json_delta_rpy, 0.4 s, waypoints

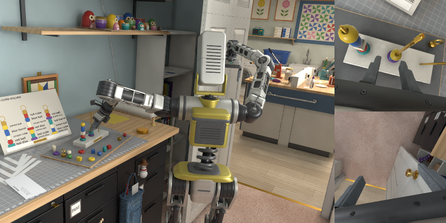R 471 -172 394, 0 0 -100, 0 100 0, 110. L 236 614 96, 16 51 -85, 96 -29 0, 38. Base. Camera -1425 215 719, 96 -1 -29, 1 -100 7

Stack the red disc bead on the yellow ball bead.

{"left": {"position": {"x": -101.9, "y": 10.4, "z": -17.1}, "rotation": {"roll": 5.8, "pitch": -1.7, "yaw": 16.9}, "grip": 0.46}}
